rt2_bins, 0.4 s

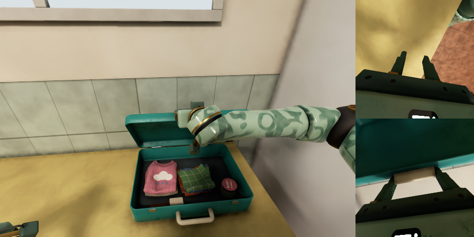R 586 -228 1156, 92 -21 -34, 22 98 -1, 90. L 367 263 956, 0 0 -100, -99 14 0, 40. Base. Head -19 30. Camera 149 -29 1411, 82 -28 -50, -32 -95 0

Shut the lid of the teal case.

0 99 134 106 130 139 130 61 128 128 128 128 128 128 162 128 128 128 128 128
